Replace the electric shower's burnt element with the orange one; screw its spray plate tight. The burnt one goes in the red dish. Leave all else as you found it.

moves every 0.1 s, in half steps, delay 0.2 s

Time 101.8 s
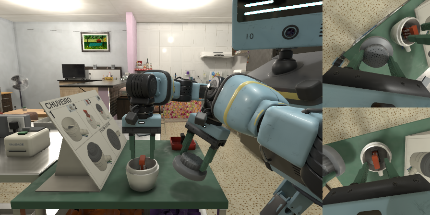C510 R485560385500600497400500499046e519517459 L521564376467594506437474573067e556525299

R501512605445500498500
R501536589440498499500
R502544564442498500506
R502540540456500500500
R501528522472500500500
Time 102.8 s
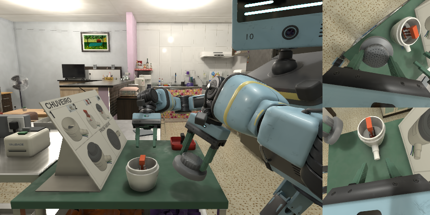C510 R485566414500577436400500499052e530543509 L521564376467594506437474573067e556525299

R500522484 L486482503
R499542467 L465464507501498498500
R498552460 L443452510503484495500
R498550460 L429450509504466493500
R501538470 L431464510507446488500
R500520484500500500500 L439484505509430485500e475482555
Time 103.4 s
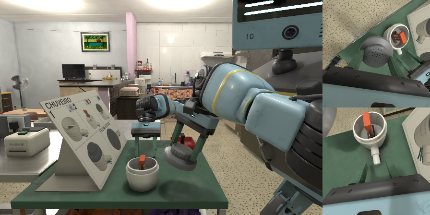C510 R485575407501577436400500499052e529547505 L511556377469595504430474567067e553522303

R499514490 L444496504510426483500e477486554
R501512491500500500460 L449500504510426483500
R501508494500500500460 L450502505510424483500
R499502497500500500460 L450502505510426483500
R500498500500500500471 L455504506509432485500
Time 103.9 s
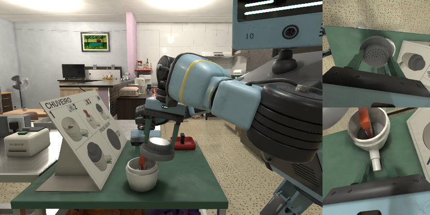C510 R485581403501577436400500499037e528550501 L495553379486599497401486506067e546517318

L460510504508442486500
L475522504505462491500
L489532503501484498500
L497522501500496500500
hold
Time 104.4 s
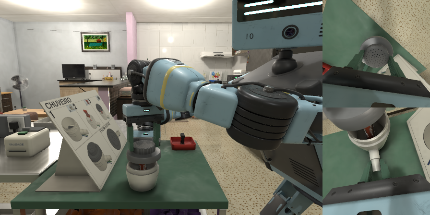C510 R485581403501577436400500499022e528550501 L485557380500600500410500456067e543518332

L500500500
L500500500
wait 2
L496508507e499496506
Re499494502 L494516515
L495514513
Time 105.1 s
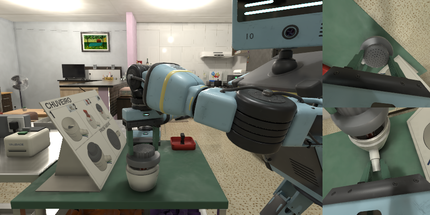C510 R485581403501577436400500499022e528550501 L485559380500600500411500455067e542520333

L497510505
L500510500
L501508498
L500508500
L500512500
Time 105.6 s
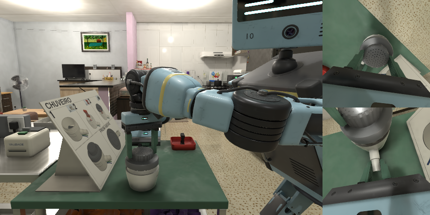C510 R485580403501577436400500499022e528549501 L484562382500600500411500455067e542521334

hold
hold
hold
hold
L500502500499512502500
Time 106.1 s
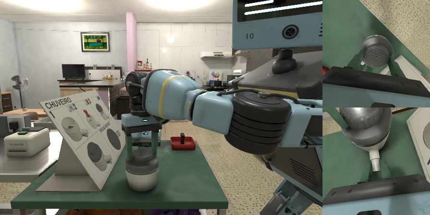C510 R485581403500577436400500499023e528549501 L484563382501600501411501455068e542521334

L500502500499526502500
L500502500497542501500
L500502500497560501500
L500502500499582502500
L500502500500598500500
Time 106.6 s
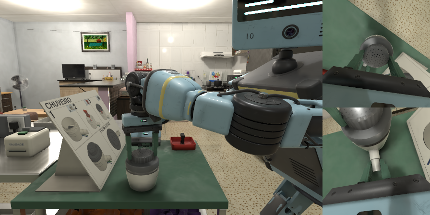C510 R485581403500577436400500499022e528549501 L484563382501600500402501478068e542522334

L500504500498604499500e500494500
L499504502497606501500
L499504502498606499500
L499504502498606499500
L500504500498606499500e500496500
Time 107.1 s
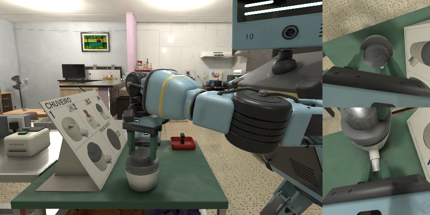C510 R485581403500577436400500499022e528550501 L484564382500600500425500566068e542521334

L500504500498608499500
L500504500498608499500
L499504502497606498500
L499504502497606498500e502494504
L502504501497606501500
